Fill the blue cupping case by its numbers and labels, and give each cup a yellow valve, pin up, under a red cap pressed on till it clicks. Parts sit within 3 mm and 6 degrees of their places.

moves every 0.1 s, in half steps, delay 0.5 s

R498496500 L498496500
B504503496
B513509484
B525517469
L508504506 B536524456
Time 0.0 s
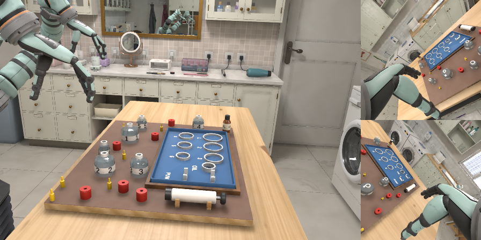C519 R446538384500600500599500510081t513490603i518589604m503590605e386531328 L426535493500600500401500490081t513510603i518411604m503410605e373530547

B544528448
B547530445
B546529447
B540526453
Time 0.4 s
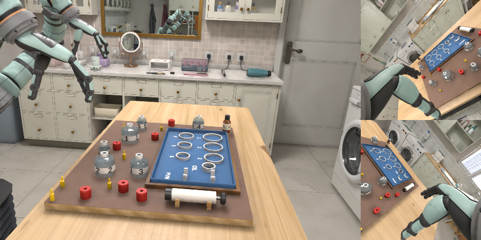C519 R448537381500600500600500505081t513490603i518589604m503590605e386531330 L433534491501600500400501495081t513510603i518411604m503410605e384530548

B531520463
B519513477
hold
hold
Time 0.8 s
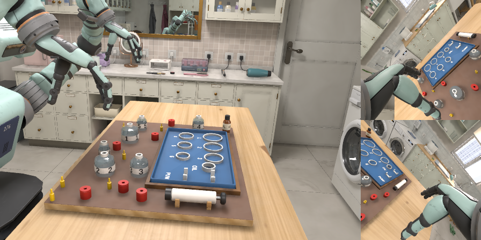C519 R459538375500600500599500489081t513490603i518589604m503590605e387531333 L462535486499600500401499511081t513510603i518411604m503410605e420530549

B500500500
E507509
E520525
E530538
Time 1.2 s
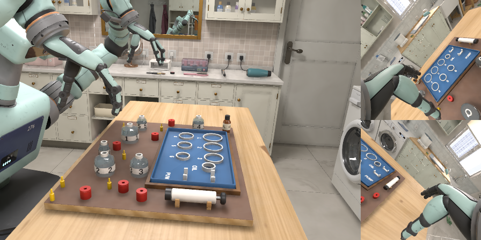C519 R462538371500600500598500481081t513490603i518589604m503590605e387531334 L474535481499600500402500519081t513510603i518411604m503410605e436530548

E527535
hold
hold
hold
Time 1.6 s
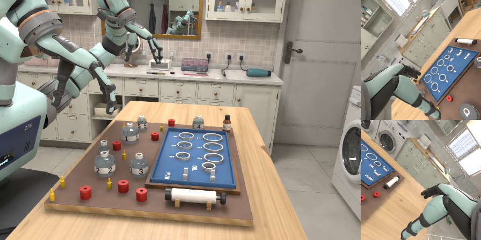C519 R461538370500600500598500481081t513490603i518589604m503590605e387531335 L473535481500600500402500518081t513510603i518411604m503410605e437530547

hold
hold
hold
L496498500m500501500
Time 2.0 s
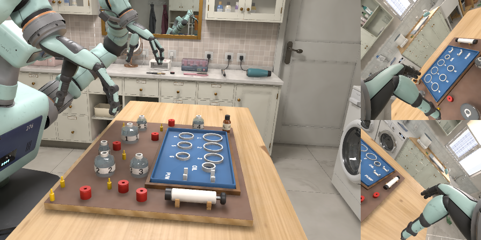C519 R461538370500600500598500481081t513490603i518589604m503590605e387531335 L473534481500600500402500518081t513510603i518411604m503410605e437530548

L492508501500506500500t500495501i500505501m500505500
L488524501500514500500
L484544501500522500500i500505501m500505500
L478560500500530500500t500495500i500504500m500505500
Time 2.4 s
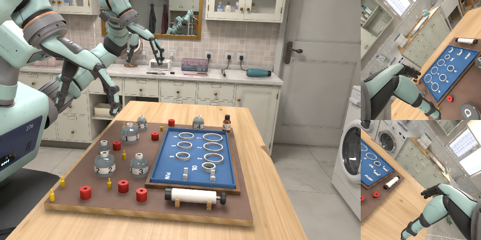C519 R461538370500600500598500481081t513490603i518589604m503590605e387531335 L473535481500600500402500518081t513510603i518411604m503410605e437530547

L474568500500536500500t500489501i500506501m500503500
L474570500500536500500t500498500i500501500
L474570498500536500500t500490501i500506501m500504500
L474570498500538502500t500503499i500499499m500501500
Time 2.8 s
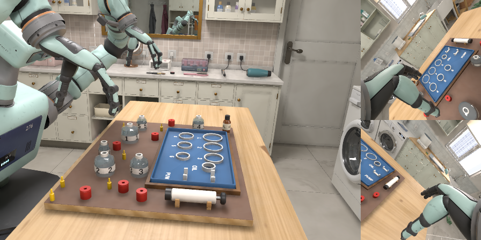C519 R461538370500600500598500481081t513490603i518589604m503590605e387531335 L471541481500600500404500528077t513506604i518416605m503415605e438534551

L476572498500536502500
L478572498498536502500t500505499i500497499
L480570500498536500500
L482566500500534500500
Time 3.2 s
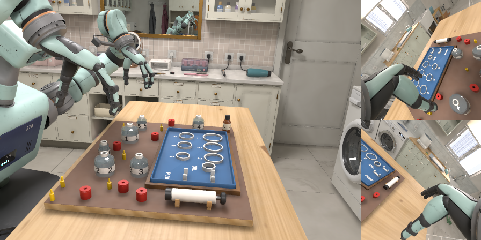C519 R461538370500600500598500481081t513490603i518589604m503590605e387531335 L466557481501600500415501553067t513499605i518421606m504419605e436544560

L488550499500526502500
L494532501500516500500
L496514500500508500500
hold
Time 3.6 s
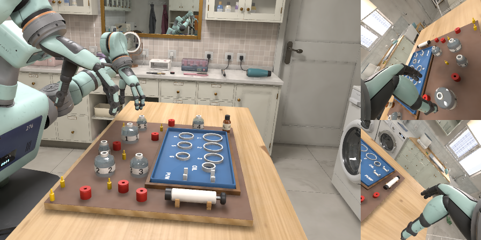C519 R461538370500600500598500481081t513490603i518589604m503590605e387531335 L462573480501600500433501574069t513501604i518420605m504419605e432552567

hold
hold
hold
hold
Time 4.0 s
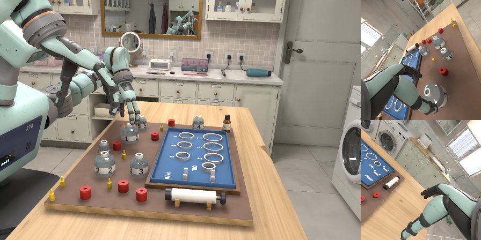C519 R461538370500600500598500481081t513490603i518589604m503590605e387531335 L460582480501600500444500583069t513501604i518420605m504419605e430555569

L496496500
L496494500
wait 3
L502502504
L505508506
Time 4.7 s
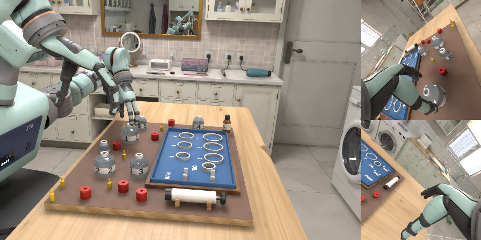C519 R461538370500600500598500481081t513490603i518589604m503590605e387531335 L460582480500600500444500583069t513501604i518420605m504419605e430555569

L502528504
L498548500
L498546500
L498532500
L498514500
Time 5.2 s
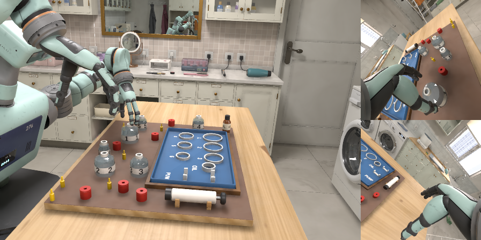C519 R461538370500600500598500481081t513490603i518589604m503590605e387531335 L461583481500600500444500583069t513501604i518420605m504419605e429555570

hold
hold
Lt500496500i500504500m500503500
Lt500493500i500506500m500505500
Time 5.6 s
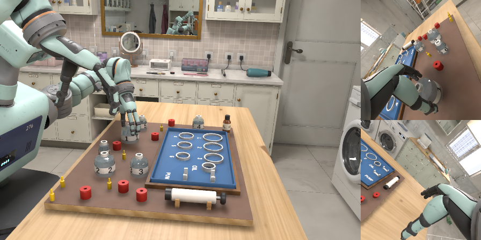C519 R461538370500600500598500481081t513490603i518589604m503590605e387531335 L461592481500600500444500583069t513501604i518420605m504419605e428557571

Li500506500m500505500
Lt500494500i500506500m500505500
Lt500494500i500506500m500505500
Lt500494500i500506500m500505500
Lt500499500i500501500m499500500
Lt500494500i500503500m500501500
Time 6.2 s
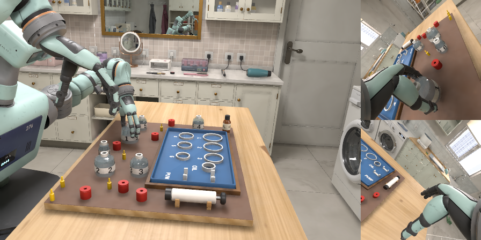C519 R461538370500600500598500481081t513490603i518589604m503590605e387531335 L461593481500600500444500583061t513497604i518424605m504423605e428557571

Lt500488500i500507500m500503500
Lt501484499i500509500m500505500
L498496500i500509500
L498482502500498500500i499510499m500506499
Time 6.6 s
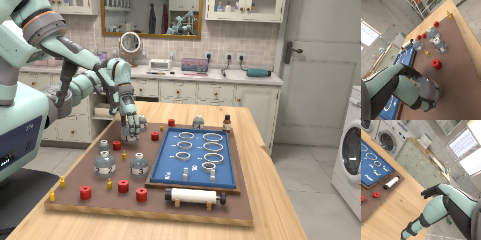C519 R461538370500600500598500481081t513490603i518589604m503590605e387531335 L461593481500600500444500583054t513494604i518429605m503427605e428557571

L506466501500496500500
L530454501500490500500
L558452503500484500500
L583464504500482500500
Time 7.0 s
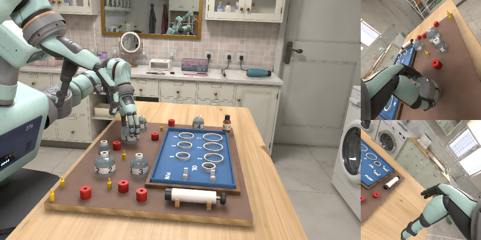C519 R461538370500600500598500481081t513490603i518589604m503590605e387531335 L461593481500600500444500583052t513492604i518429605m503427606e428557571

L595480505500480498500
L601492505500480498500
L601498505500478498500
L601500507500478498500
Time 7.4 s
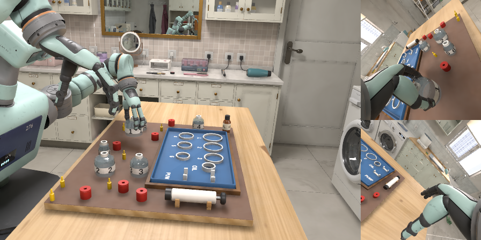C519 R461538370500600500598500481081t513490603i518589604m503590605e387531335 L466585481500600500440500580051t513492604i518429605m503427605e430557570

L601500507502480498500
L603502504502480496500
L603504504500478496500
L599504507500478498500
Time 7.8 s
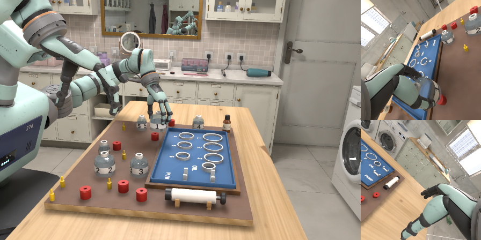C519 R461538370500600500598500481081t513490603i518589604m503590605e387531335 L490582482499600500427500569051t513492604i518429605m503427605e442560562

L593506507500480498500
L569508504502486496500
L540510502502490496500
L518504502
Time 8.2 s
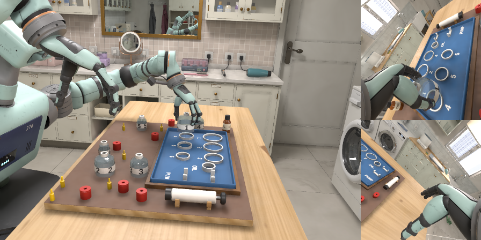C519 R461538370500600500598500481081t513490603i518589604m503590605e387531335 L513583483499600500418500557051t513492604i518429605m503427605e451563552

hold
hold
hold
L500504500t500485499m501505500
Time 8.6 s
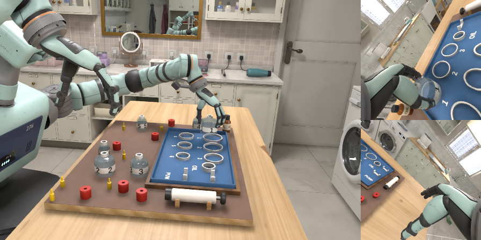C519 R461538370500600500598500481081t513490603i518589604m503590605e387531335 L528585484500600500412499547051t513492604i518429605m503427605e457565544

L502508500
L500510500
L498510500
L496506500
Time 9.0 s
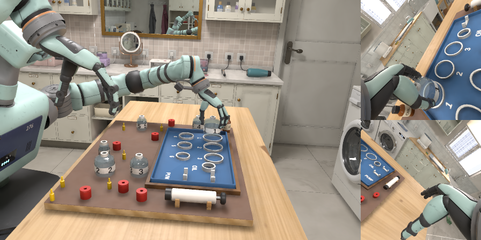C519 R461538370500600500598500481081t513490603i518589604m503590605e387531334 L529585484500600500411500546051t513492604i518429605m503427605e457565543

L496504500
hold
hold
L498484502
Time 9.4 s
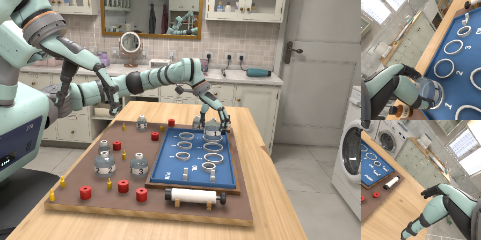C519 R461538370500600500598500481081t513490603i518589604m503590605e387531335 L530588484500600500411500546051t512492605i518429605m503427606e457566544

L498472502
L496476500
hold
hold
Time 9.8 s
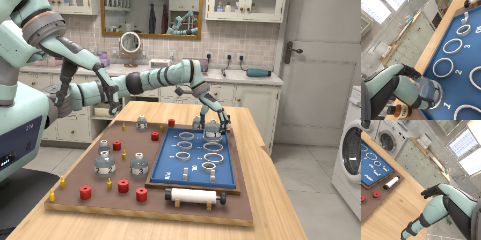C519 R461538370500600500598500481081t513490603i518589604m503590605e387531334 L530589484501600500411500546051t512492605i518429605m503427606e457567544

hold
L498504500502500500500t503485499
L498510498504500500500
L498510500
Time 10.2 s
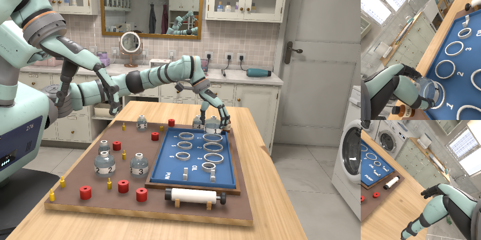C519 R461538370500600500598500481081t513490603i518589604m503590605e387531335 L530585484500600500411500547051t512492605i518429605m503427606e457565543

L496508500
L496508500
L498506500e498500500
hold
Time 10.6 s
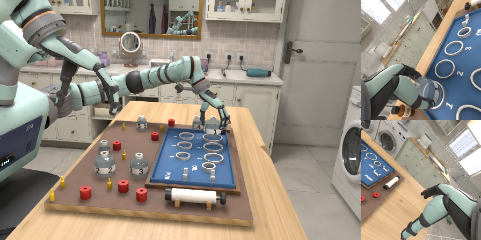C519 R461538370500600500598500481081t513490603i518589604m503590605e387531335 L530587484501600502411500546051t513492605i518429605m504427606e458565543

hold
hold
Lt500485498m500505499
L498498500
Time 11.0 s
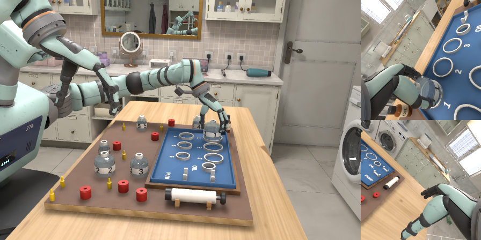C519 R461538370500600500598500481081t513490603i518589604m503590605e387531335 L530589484501600502411500546051t513492605i518429605m503427606e457566543

L498484500
L496472500
L496476500500500498500
hold
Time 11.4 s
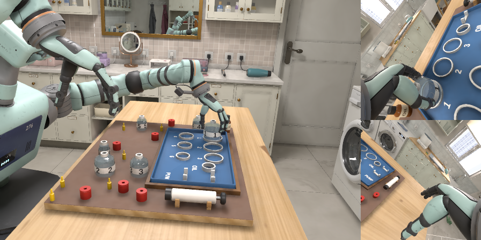C519 R461538370500600500598500481081t513490603i518589604m503590605e387531334 L530589484501600502411500547051t513492605i518429605m503427606e457565543

hold
L498496502
hold
hold
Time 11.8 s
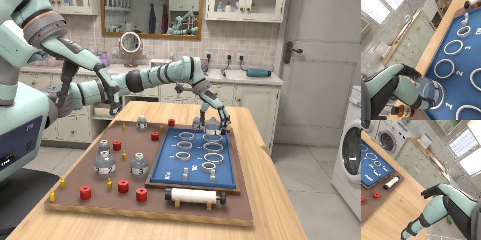C519 R461538370500600500598500481081t513490603i518589604m503590605e387531335 L530585484501600502411500546051t513492604i518429605m503427605e457564543

L498504500
L498510500
L498512500
L498508502
L496506500
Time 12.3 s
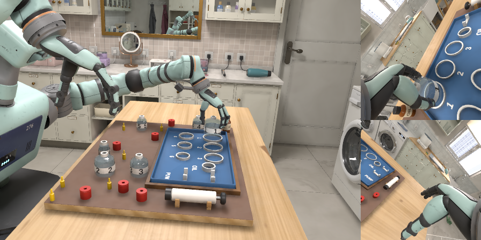C519 R461538370500600500598500481081t513490603i518589604m503590605e387531334 L530585484501600502411500546051t513492604i518429605m503427605e457564543

L496504500
L498502500
hold
hold
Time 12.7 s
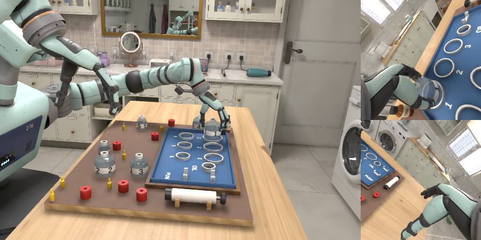C519 R461538370500600500598500481081t513490603i518589604m503590605e387531334 L530588484501600502411500546051t513492604i518429605m503427605e457565543

L498484502
L498470502
L496476500
hold
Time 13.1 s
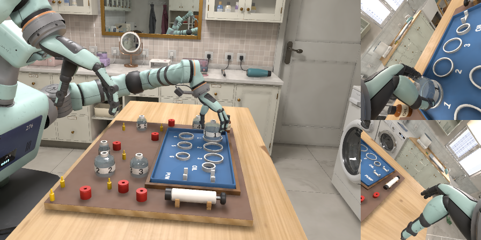C519 R461538370500600500598500481081t513490603i518589604m503590605e387531334 L530589484501600502411500546051t513492604i518429605m503427605e457565544

hold
L498496500
L498498500
L500508500
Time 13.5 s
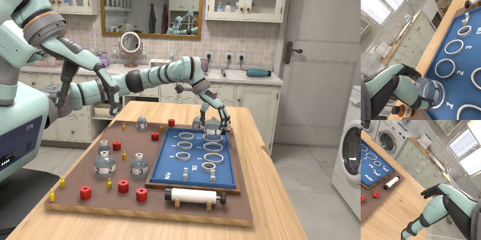C519 R461538370500600500598500481081t513490603i518589604m503590605e387531335 L530585484501600502411500547051t513492604i518429605m503427605e457564543

L502516500
L502516500
L500512500
L498508500
L496504500
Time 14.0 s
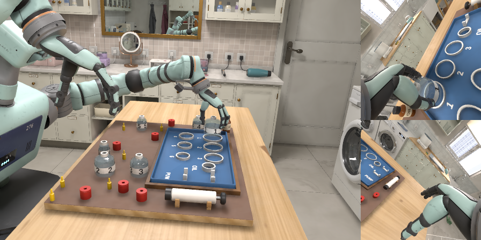C519 R461538370500600500598500481081t513490603i518589604m503590605e387531334 L530586484501600502411500546051t513492604i518429605m503427605e457564543

L496500500
hold
hold
L498498500t500493500i500505500m501503500
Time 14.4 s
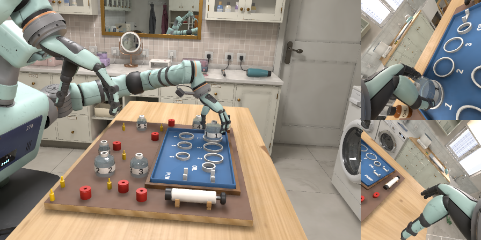C519 R461538370500600500598500481081t513490603i518589604m503590605e387531334 L531590484501600502411500546051t513492604i518429605m503427605e457566543

Lt500499500i500501500m500501500
L498498500t500501500i500499500m500499500
Lt500501500i500498500m500498500
L498494502t500501500i500497500m500497500
L498490502t500502500i500497500m500497500
L496478500t500506500i500495500m500495500
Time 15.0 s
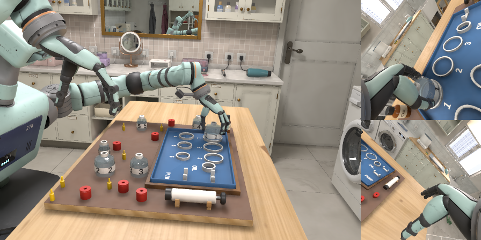C519 R461538370500600500598500481081t513490603i518589604m503590605e387531334 L530591484501600502411500546052t512493604i518429605m503427605e457566543

L496464502t500505500m500497500
L492452517500496500500m500499500
L483448536498490500500
L472458565498486500500
L464476588498484500500
